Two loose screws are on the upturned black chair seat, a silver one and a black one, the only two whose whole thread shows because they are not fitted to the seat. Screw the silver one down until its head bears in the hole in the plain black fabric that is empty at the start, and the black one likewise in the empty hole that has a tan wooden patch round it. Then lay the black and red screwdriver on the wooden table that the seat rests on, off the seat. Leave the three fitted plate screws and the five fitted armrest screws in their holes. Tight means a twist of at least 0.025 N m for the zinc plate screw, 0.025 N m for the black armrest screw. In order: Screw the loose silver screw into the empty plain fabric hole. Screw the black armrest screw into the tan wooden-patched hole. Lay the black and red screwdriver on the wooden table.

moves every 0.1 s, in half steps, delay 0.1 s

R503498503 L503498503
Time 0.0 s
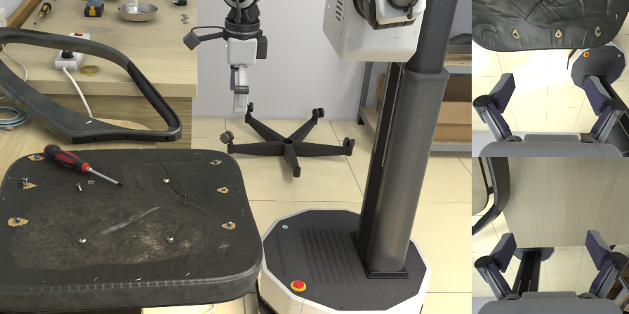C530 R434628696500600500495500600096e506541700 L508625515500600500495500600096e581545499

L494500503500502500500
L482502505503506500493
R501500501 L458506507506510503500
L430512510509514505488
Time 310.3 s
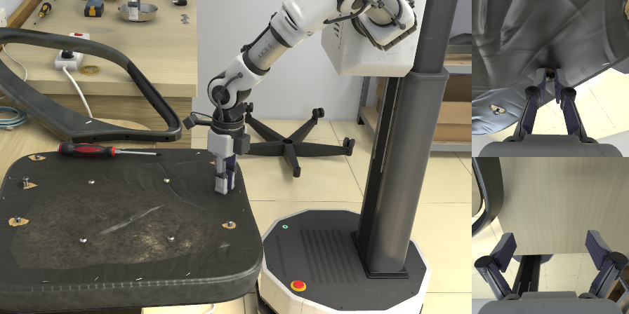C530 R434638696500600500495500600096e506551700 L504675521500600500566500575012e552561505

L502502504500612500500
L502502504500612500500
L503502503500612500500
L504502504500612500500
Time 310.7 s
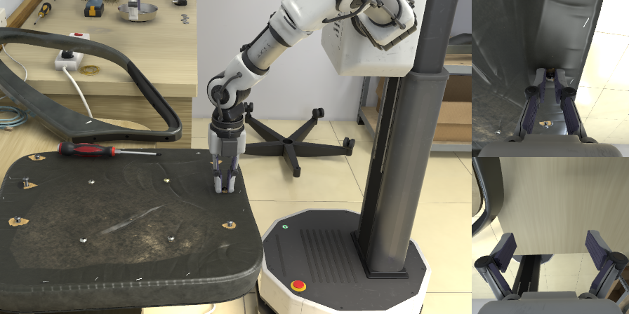C530 R434638696500600500495500600096e506551700 L504675521500600500600500503012e552560506

L504502504500612500500
L504502504500612500500
L504502504500612500500
L504502504499612499500
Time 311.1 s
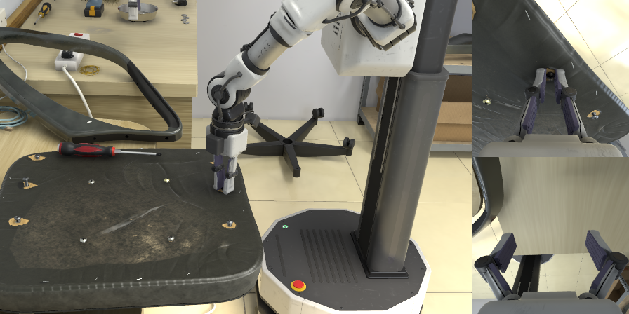C530 R434638696500600500495500600096e506551700 L504675521500600500570500429012e552560505

L504502504499612499500
L506502503500612500500
L506502503501604499500
L506502503500566500500
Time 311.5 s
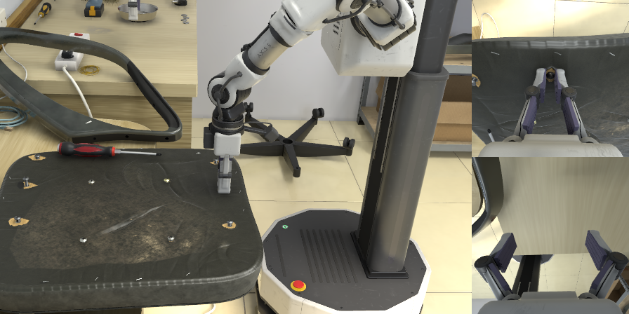C530 R434638696500600500495500600096e506551700 L504675522499600500496500400012e552560505

L504502501500524500500
hold
L504502501499502499500
hold
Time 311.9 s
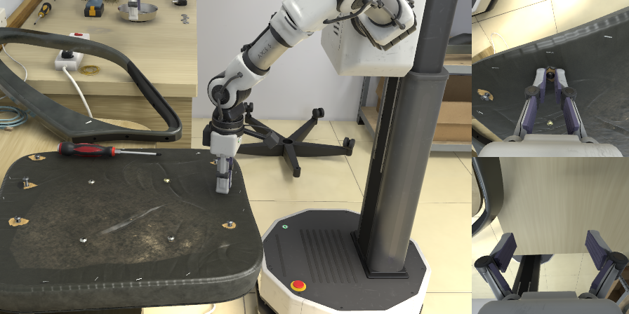C530 R434638696500600500495500600096e506551700 L504675522499600500477500403012e552561505

hold
L504498501500452500510
L504494501500402500508
L504494501500384500500
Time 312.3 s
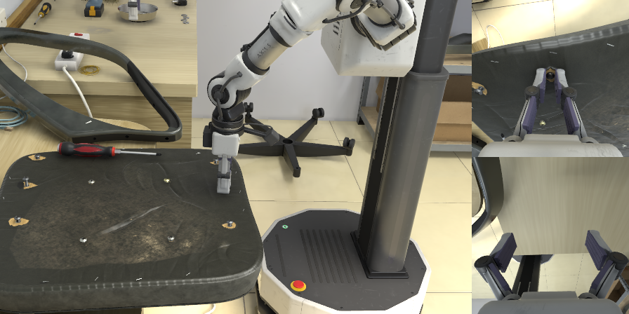C530 R434638696500600500495500600096e506551700 L504675522500600500502500400018e552560505

L503496503500384500500
L503498503500382500500
L503498503500382500500
L504498501500382500500
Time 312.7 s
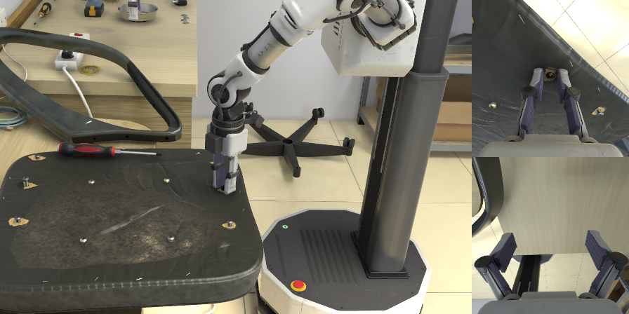C530 R434638696500600500495500600096e506551700 L504675522500600500578500437020e552560505

L504496501500382500500
L503496503500382500500
L503498503500382500500
L501498501500382500500
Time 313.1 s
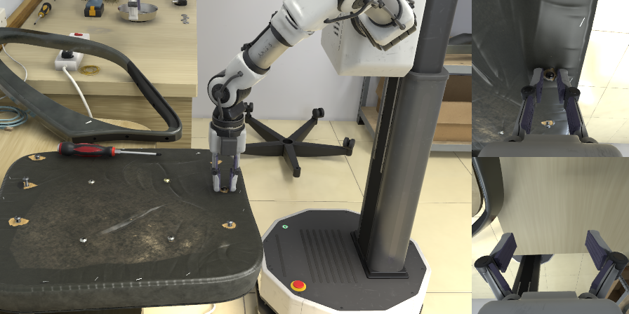C530 R434638696500600500495500600096e506551700 L504675522500600500598500521020e553560505

L501498501500382500500
L504498501500382500500
L504498501500382500500
L501498501500382500500
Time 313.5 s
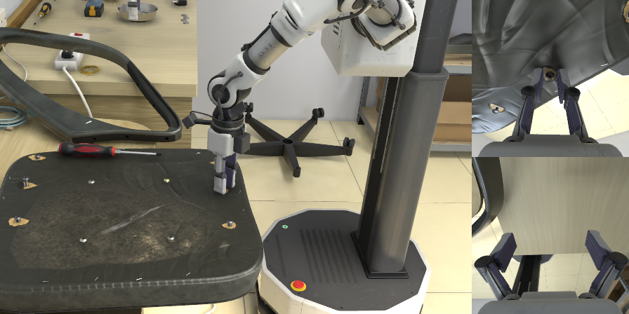C530 R434638696500600500495500600096e506551700 L504675522500600500546500589020e553560505

L501498501500382500500
L503498503500382500500
L503498503500384500500
L504498501501382501500
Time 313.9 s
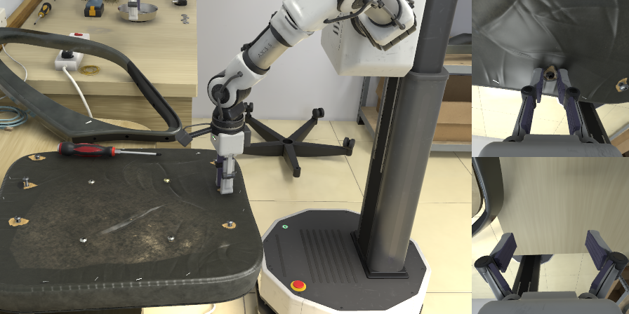C530 R434638696500600500495500600096e506551700 L504675522500600500460500592020e553560505

L503498500501382501500
L501496501500382500500
L503496503500380500500
L503498503500384500500
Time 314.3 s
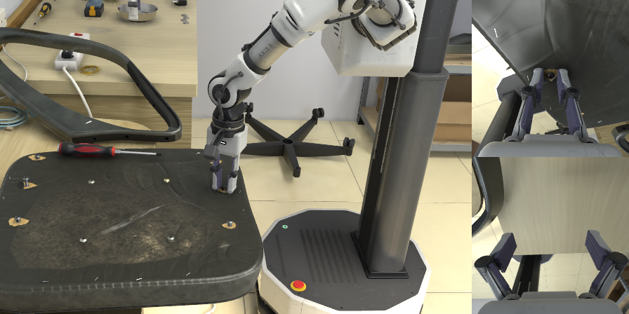C530 R434638696500600500495500600096e506551700 L504675522500600500404500527020e553560505

L503498500500382500500
L503498500500382500500
L503498503500388500500
L503500503500430500500
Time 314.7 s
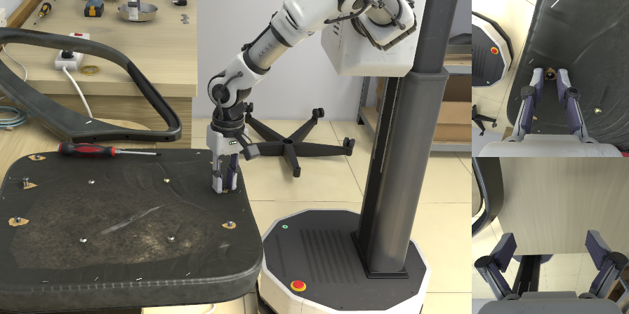C530 R434638696500600500495500600096e506551700 L504675522500600500417500444020e553560505

L503502503
hold
hold
hold
L501498501499508501488
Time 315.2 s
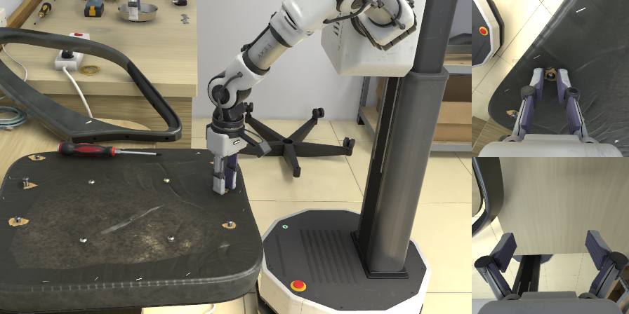C530 R434638696500600500495500600096e506551700 L504675522500600500431500428020e552560505

L501498501499548501500
L503498500500594500500
L504498501500614500500
L504498501500618500500
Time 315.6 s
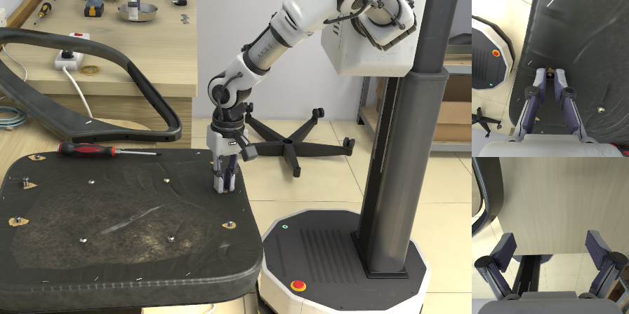C530 R434638696500600500495500600096e506551700 L504675522500600500406500467012e553561505

L504498501500618500500
L503498503500618500500
L503498503499618499500
L503498500499616499500
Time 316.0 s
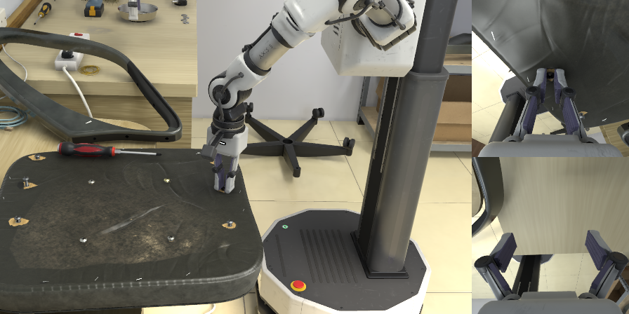C530 R434638696500600500495500600096e506551700 L504675522499600501415499552011e553561505

L503500500500618500500
L501502501500620500500
L501502501500618500500
L503502503500618500500
